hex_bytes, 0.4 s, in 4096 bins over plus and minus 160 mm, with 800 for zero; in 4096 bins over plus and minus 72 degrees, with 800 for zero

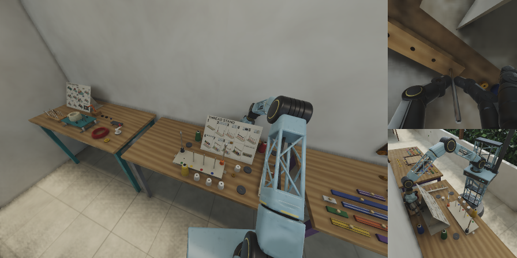R 429 766 882, -11 97 19, -98 -8 -18, 2, tips 0 -13 175, 30 106 172, 0 12 178, -30 109 168. Base. Camera 827, 0 64 77, 100 0 0

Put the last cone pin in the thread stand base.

7E17FF6967E37FF7DAFFF8008008008007FB80C800800800800793842800800800
